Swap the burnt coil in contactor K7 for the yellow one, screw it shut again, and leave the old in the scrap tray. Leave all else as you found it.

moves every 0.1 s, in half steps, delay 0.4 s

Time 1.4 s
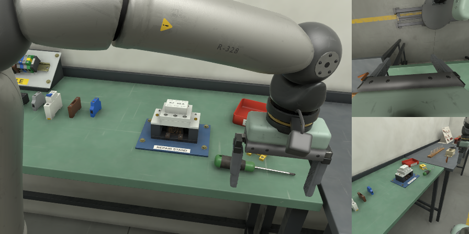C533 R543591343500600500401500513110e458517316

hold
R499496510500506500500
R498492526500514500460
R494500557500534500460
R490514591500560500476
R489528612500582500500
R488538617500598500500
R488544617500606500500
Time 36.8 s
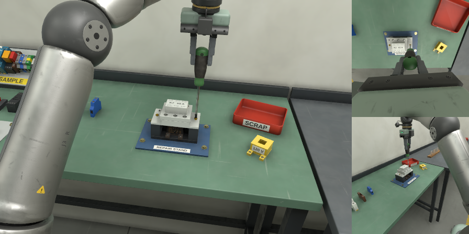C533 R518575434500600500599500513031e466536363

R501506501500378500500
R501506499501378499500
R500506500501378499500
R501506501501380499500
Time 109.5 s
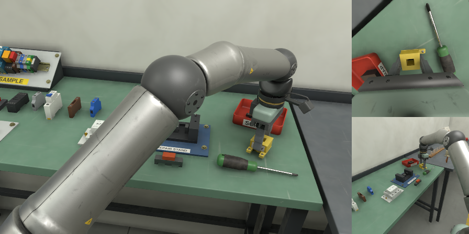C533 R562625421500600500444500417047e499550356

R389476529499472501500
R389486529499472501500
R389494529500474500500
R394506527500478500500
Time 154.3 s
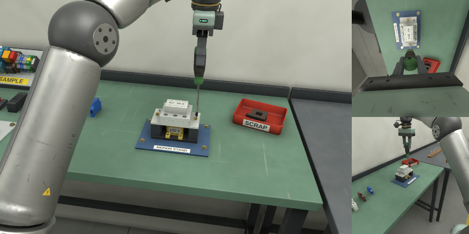C533 R518574435500600500488500599031e468536362

R500498497500382500500
R500500497500382500500
R500500497500382500500
R501500499500382500500
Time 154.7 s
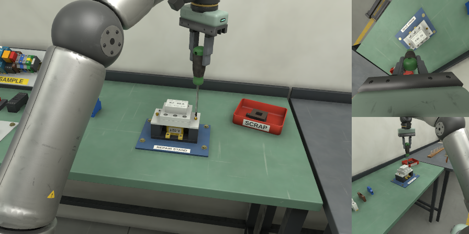C533 R518574434500600500415500552031e471535359

R501500499500382500500
R501500499500382500500
R503500497500382500500
R503500500500382500500
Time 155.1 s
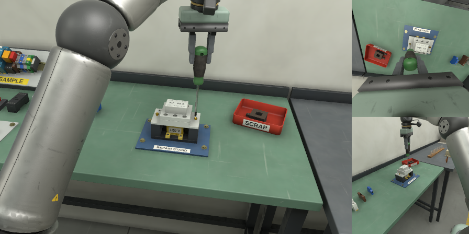C533 R518574434500600500406500466031e473535357

R501500501500382500500
R501500501500382500500
R501498501500382500500
R503498500500382500500
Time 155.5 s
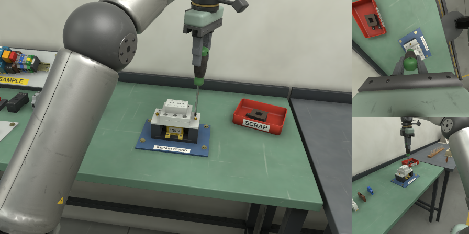C533 R518574434500600500467500405031e476535356

R501500501500390500500
R501510501500432500500
R500516500500476500500
hold
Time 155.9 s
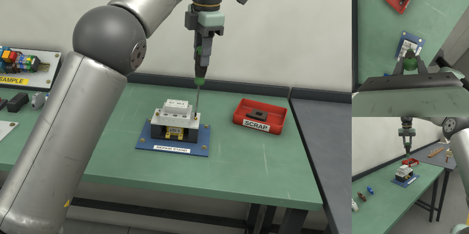C533 R518574434500600500554500416031e479536355

R500506500500500500500
hold
hold
R500506500500528500500
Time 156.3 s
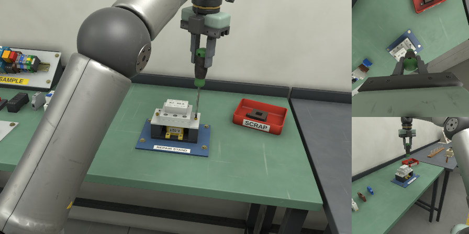C533 R519575434500600500577500436031e480536354

R500506500500560500500
R500506500500590500500
R500506500499610501500
R497506500500618500500
R496506502500620500500
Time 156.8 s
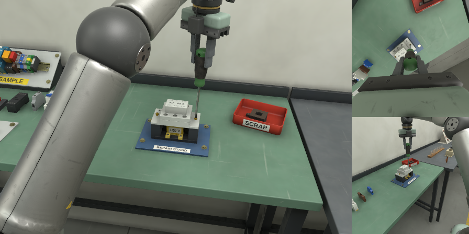C533 R519575434500600501567500426031e479535354

R496506502500620500500
R497506503500620503500
R497506503501622501500
R496506504501622501500
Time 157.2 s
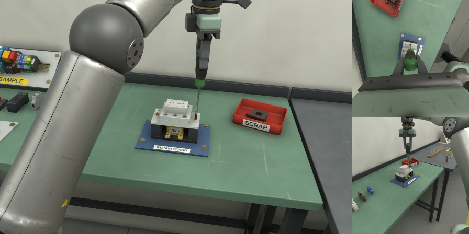C533 R518575433501600500493500400031e476535355

R497506506501620501500
R497506506501620501500
R497506506503622500500
R497506506503620500500
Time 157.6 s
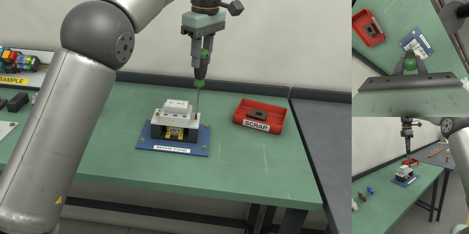C533 R518575433501600499417500444031e473534357

R500506506503620500500
R502506507503622500500
R502506507503620500500
R503506506503620500500
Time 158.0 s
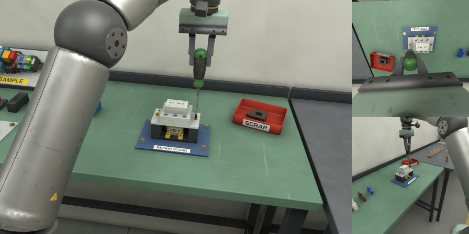C533 R518575433500600499404501529031e471535359

R503506506501620499500e493500502
R503506506501620499500
R503506503501622499500
R503506503503608497500
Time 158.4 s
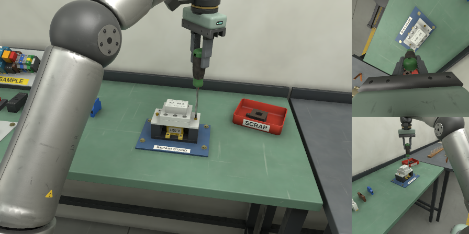C533 R518576434499600499463501593031e469536361

R503498503501542499500
R502492504501470499500
R500490503501420499500
R497492500504394498500
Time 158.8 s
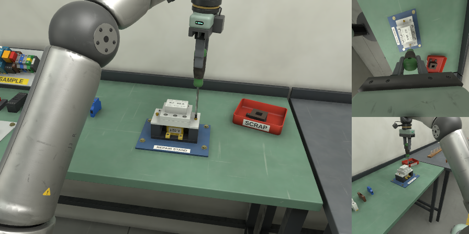C533 R518576434499600500549501587031e467536363

R497498500501384499500
R499500499500382500500
R499500499499382501500
R500500497500382500500
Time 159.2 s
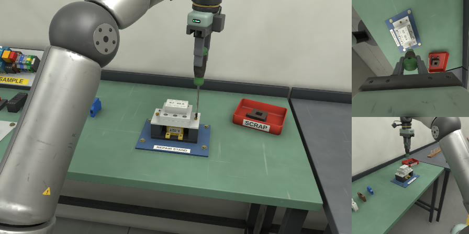C533 R518574435500600500521500598031e468536362

R499498499500382500500
R499498499500382500500
R500500497500382500500
R500500497500382500500
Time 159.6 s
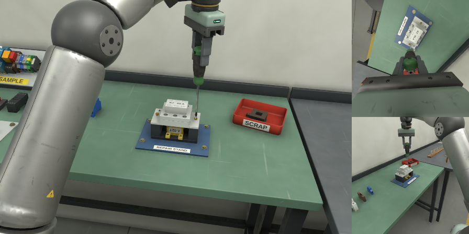C533 R518574434500600500437500577031e471535359

R501500499500382500500
R501500499500382500500
R501500499500382500500
R501500499500382500500
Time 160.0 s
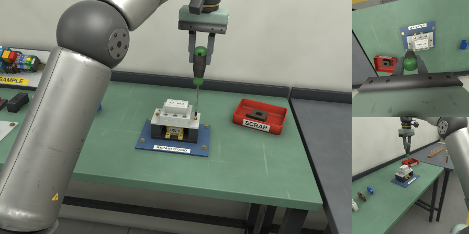C533 R518574434500600500400500499031e473535358

R503500500500382500500
R503498500500382500500
R501500501500382500500
R501500501501382501500
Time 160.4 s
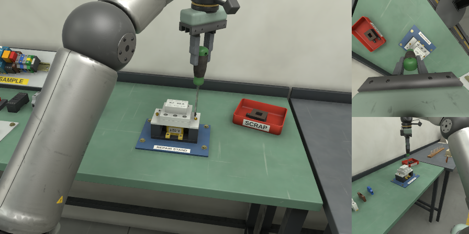C533 R518574434500600500438500421031e476535356

R501500501501382501500
R503502500500390500500
R500508500500432500500
R500514500500476500500
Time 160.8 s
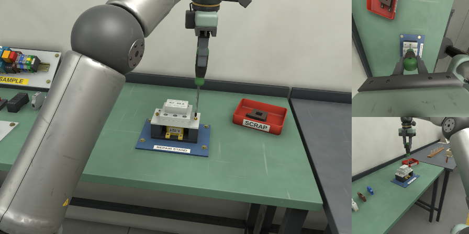C533 R518574434500600500523500403031e479536355

hold
R500506500
hold
hold
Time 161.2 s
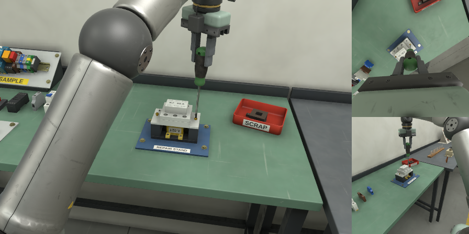C533 R519575434500600500576500435031e481536354

R500506500500528500500
R500506500500560500500
R500506500500590500500
R499506499500610500500
R497506500500618500500
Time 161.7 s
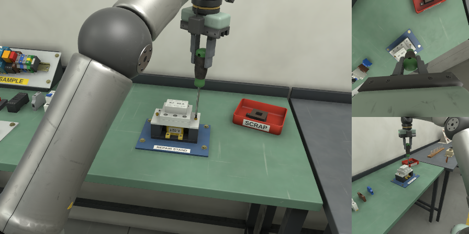C533 R519576434500600500575500434031e481536354

R496506502499620501500
R497506503500620503500
R496506502501620501500
R497506503501620501500
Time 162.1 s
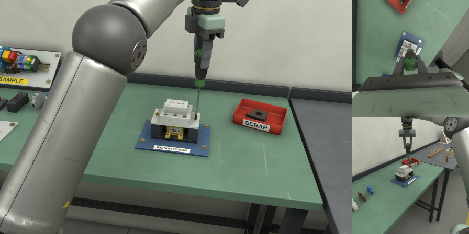C533 R518576433501600500515500401031e477535354

R496506504501620501500
R497506506501620501500
R497506506501620501500
R499506507503620500500
